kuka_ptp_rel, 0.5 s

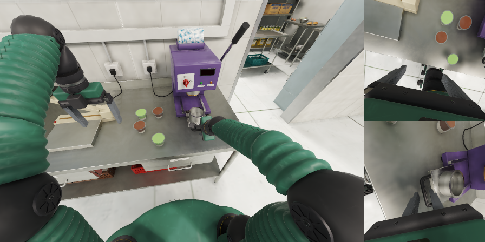R joints -5 0 -3 128 -5 18 -83, 512 -186 61, 57 0 -82, 82 -1 57, 32. L joints 3 13 -3 61 1 106 -6, 451 232 277, 0 0 -100, 0 -100 0, 110. Torso joints 475. Base. Head -9 48. Camera 111 -12 610, 66 -10 -74, -16 -99 0

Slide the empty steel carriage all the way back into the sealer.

R: PTP_REL {A1 0.06, A2 1.83, A3 0.00, A4 -0.64, A5 0.07, A6 -1.04, A7 -0.01}
R: GRIP(0.0)
L: PTP_REL {A1 0.00, A2 0.08, A3 0.00, A4 -0.08, A5 0.00, A6 0.02, A7 0.00}
